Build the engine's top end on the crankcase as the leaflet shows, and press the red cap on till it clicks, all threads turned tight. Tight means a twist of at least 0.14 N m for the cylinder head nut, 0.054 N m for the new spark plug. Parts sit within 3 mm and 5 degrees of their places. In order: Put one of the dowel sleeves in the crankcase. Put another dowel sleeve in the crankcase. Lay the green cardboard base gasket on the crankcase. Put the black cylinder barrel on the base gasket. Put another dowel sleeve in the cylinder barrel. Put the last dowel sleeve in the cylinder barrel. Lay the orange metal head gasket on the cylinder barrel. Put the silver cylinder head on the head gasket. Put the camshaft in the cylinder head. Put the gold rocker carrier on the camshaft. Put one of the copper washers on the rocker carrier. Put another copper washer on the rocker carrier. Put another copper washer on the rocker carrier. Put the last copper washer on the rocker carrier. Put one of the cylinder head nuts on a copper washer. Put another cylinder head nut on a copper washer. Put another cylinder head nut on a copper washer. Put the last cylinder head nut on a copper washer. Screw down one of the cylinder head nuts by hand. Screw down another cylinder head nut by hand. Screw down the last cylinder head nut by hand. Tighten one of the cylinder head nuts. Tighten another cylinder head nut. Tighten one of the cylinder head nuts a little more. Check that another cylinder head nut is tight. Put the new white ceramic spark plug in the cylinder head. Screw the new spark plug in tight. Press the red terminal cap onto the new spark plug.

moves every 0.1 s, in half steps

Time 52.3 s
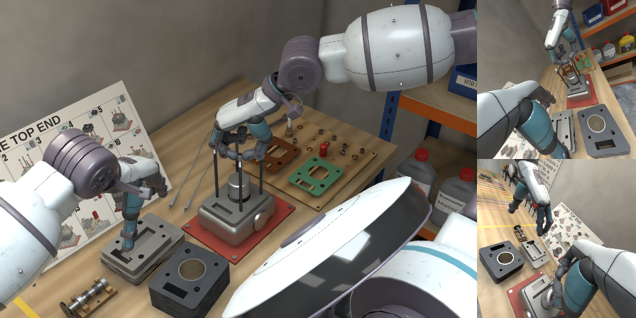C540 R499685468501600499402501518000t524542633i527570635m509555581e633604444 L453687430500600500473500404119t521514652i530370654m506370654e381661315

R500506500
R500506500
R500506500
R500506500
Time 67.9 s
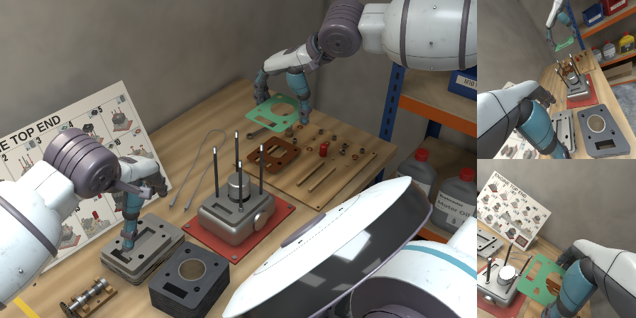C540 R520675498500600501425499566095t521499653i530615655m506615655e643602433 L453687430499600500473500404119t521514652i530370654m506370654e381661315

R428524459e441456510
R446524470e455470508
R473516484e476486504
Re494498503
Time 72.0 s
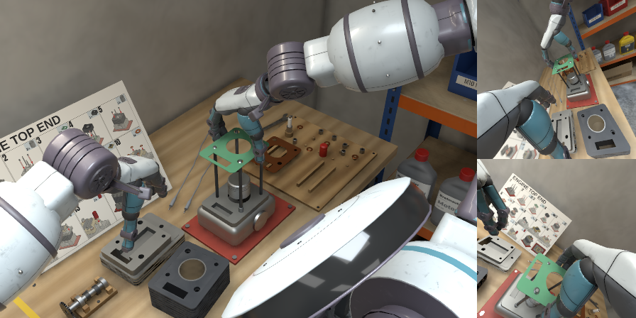C540 R498685480503600505424499565095t522499653i530614654m506615655e624592439 L453687430500600500473500404119t521514652i530370654m506370654e381661315

R500506500
R500506500
R500504500
hold
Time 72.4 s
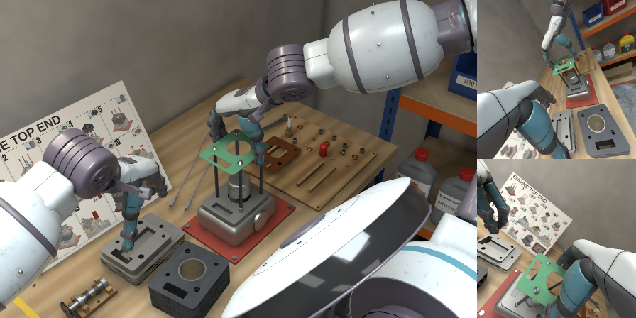C540 R498686480503600505424499565095t522499653i530614654m506615655e623592439 L453687430500600500473500404119t521514652i530370654m506370654e381661315

hold
R500520500t499512501
R500542500
R500554500
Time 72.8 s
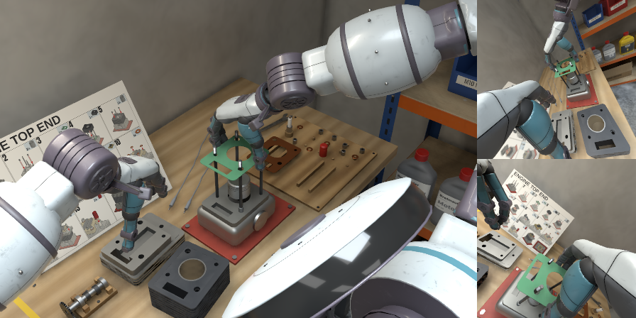C540 R498691480503600505424499565095t521499653i530614654m506615655e622593440 L453687430500600500473500404119t521514652i530370654m506370654e381661315

R500552500
R500550500
R500550500
R500550500
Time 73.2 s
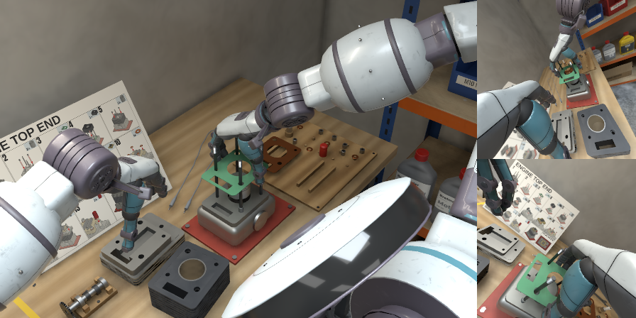C540 R498702480503600505424499565095t521499653i530614654m506615655e619595445 L453687430500600500473500404119t521514652i530370654m506370654e381661315

R500548500
R500530500
hold
hold
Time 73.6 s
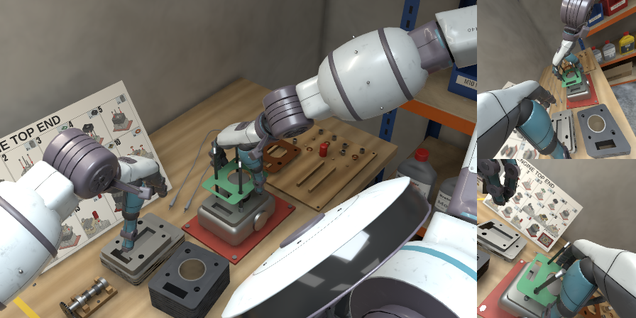C540 R498707480503600505424499565095t521499653i530614654m506615655e618598448 L453687430500600500473500404119t521514652i530370654m506370654e381661315

hold
R500502500
R500506500
R500510500
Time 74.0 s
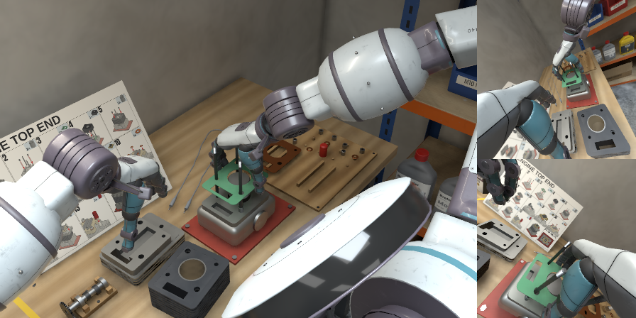C540 R498707480502600505424499565095t521499653i530614654m506615655e618598448 L453687430500600500473500404119t521514652i530370654m506370654e381661315

R500510500
R500510500
R500506500
hold
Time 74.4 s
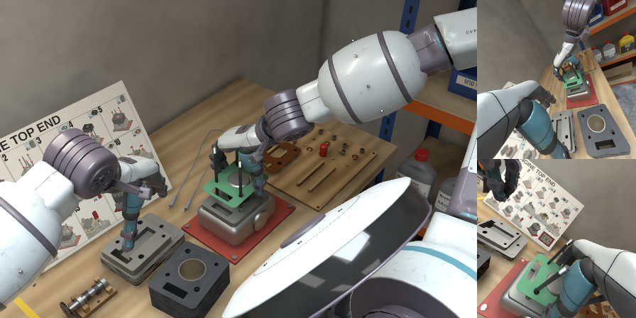C540 R498709480502600504424499565095t521499653i530614654m506615655e618599449 L453687430500600500473500404119t521514652i530370654m506370654e381661315

hold
Rt501509501i500494501m500497500
Rt500503500i500498500m500499500
Rt500499500i500501500m500501500
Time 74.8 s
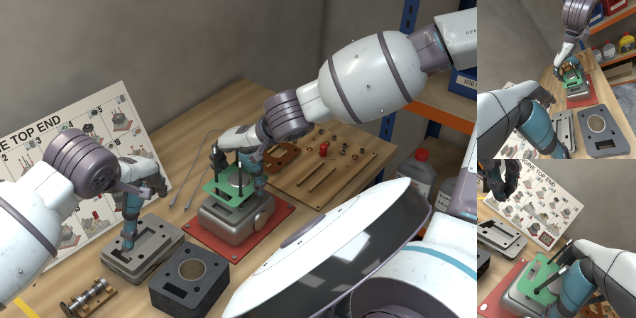C540 R498709480502600504424499565097t521498653i530615654m506616655e618599449 L453687430500600500473500404119t521514652i530370654m506370654e381661315

hold
Ri500501500m500501500
Rt500499500i500501500m500501500
Rt500497500i500503500m500503500
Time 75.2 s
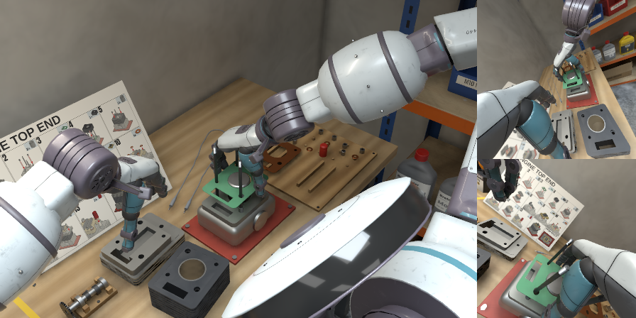C540 R498709480502600504424499565100t521497653i530617654m506617655e618599449 L453687430500600500473500404119t521514652i530370654m506370654e381661315

Rt500493500i500508500m500507500
Rt501492499m500507500
Rt501494499i500505500
hold
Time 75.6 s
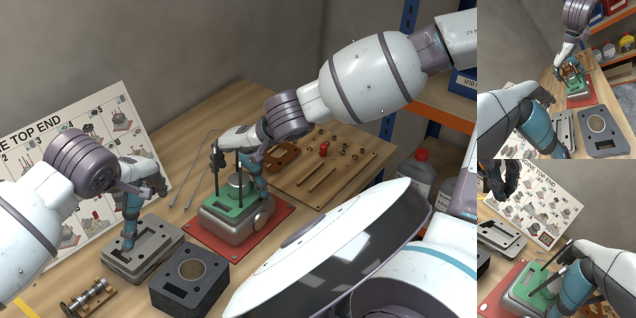C540 R498709480502600504424499565116t521488652i530625654m506624655e618599449 L453687430500600500473500404119t521514652i530370654m506370654e381661315

hold
R500474500
R503450495e509468466
R521448478498500500500t500501500e530474459
